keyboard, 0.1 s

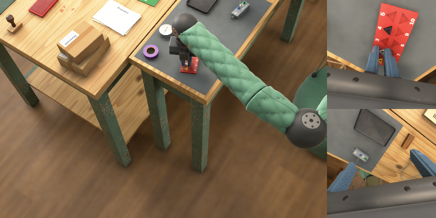R 115 1094 1261, 0 100 0, -18 0 98, 110. L -4 1342 903, 0 100 0, 98 0 -18, 12. Camera 1361, -6 88 47, 100 7 0

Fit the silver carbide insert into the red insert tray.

L> z15
